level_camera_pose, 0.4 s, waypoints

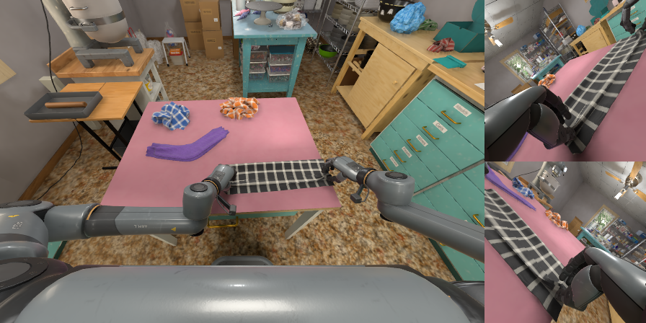R 342 552 334, -8 96 25, -34 -26 90, 16, tips 17 31 124, 25 63 125, 6 63 125, -14 61 121. L -47 551 298, 9 97 24, -32 26 -91, 16, tips 17 -31 124, 25 -63 125, 6 -63 125, -14 -62 121. Base. Head 0 54. Camera 701, 0 81 58, 100 0 0
R586638334492596525466474590016t500500500i500500500m500500500r500500500 L488638324509597524468526409016t500500500i500500500m500500500r500500500 B500500500 E500500

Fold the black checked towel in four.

R585638334492596525466474590040t500488500i501512500m500511500r499514500 L488637324509597524468526409040t500512500i501488500m500488500r499487500
